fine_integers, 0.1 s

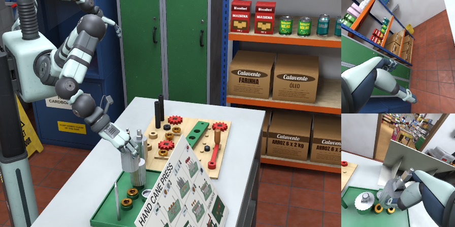R 150 -641 204, 37 13 -92, 30 -95 -2, 46, tips 13 10 105, 20 68 105, 5 68 105, -9 36 47. L 490 273 247, 0 0 -100, -100 0 0, 81, tips 13 10 103, 18 -89 104, 3 -89 105, -11 -90 102. Base. Camera -357 -1832 1013, 43 77 -47, 87 -50 -3
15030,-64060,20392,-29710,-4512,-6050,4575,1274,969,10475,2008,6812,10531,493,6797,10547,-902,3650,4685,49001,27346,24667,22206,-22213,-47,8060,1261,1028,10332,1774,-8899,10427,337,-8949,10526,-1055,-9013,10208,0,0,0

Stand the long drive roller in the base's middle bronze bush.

14876,-63949,18511,-29712,-4507,-6039,3085,1902,5585,8661,1821,4370,9931,461,4358,9699,-901,3658,4688,48914,27486,24655,22205,-22212,-33,8060,1261,1028,10332,1774,-8900,10427,337,-8949,10526,-1055,-9013,10209,-5,-9,-1
